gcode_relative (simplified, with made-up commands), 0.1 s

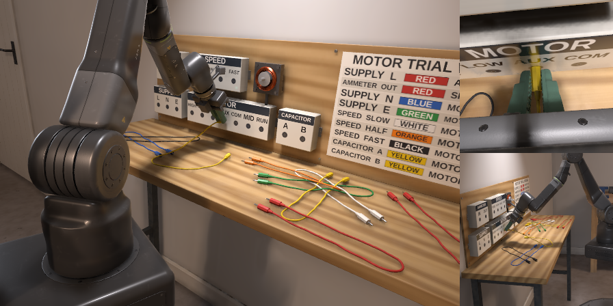R 577 365 914, 58 19 -79, 31 -95 0, 12. Base. Camera -32 -545 1187, 55 76 -34, 82 -57 5

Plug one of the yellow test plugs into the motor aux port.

G91 G1 X0.0 Y0.0 Z0.0 A0.0 B0.0 C0.0 S26.5
